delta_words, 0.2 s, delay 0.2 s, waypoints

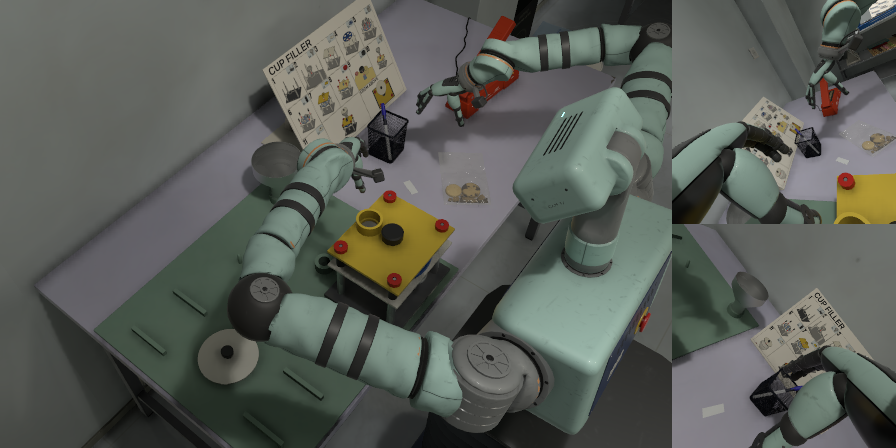R 222 992 1114, 0 100 -1, -88 1 47, 81, tips 13 -10 103, 18 89 104, 3 90 105. L 38 910 870, 29 94 19, -2 20 -98, 64, tips 13 -1 105, 20 -78 105, 6 -78 105. Base. Camera 1993, -1 78 63, 100 1 0

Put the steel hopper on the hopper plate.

R away 1t500500500i500500500 L left 31 up 42 away 21 tipaway 3 ccw 7 tipright 6 open 1t500501500i499501500m500500500 B500500500
